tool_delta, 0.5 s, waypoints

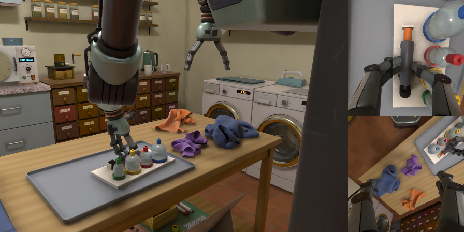R 121 87 986, 0 100 0, -99 0 -17, 126, tips 0 -75 146, 12 74 147, -12 74 147. L -156 384 876, 20 97 15, 76 -5 -65, 19, tips 0 20 145, 12 -15 146, -12 -17 146. Base. Camera 429, 0 27 96, 100 -2 0

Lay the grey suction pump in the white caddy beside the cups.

R499500500t500500500i500500500m500500500 L500500498500499500520t500511500i500486500m500489500 B499500500
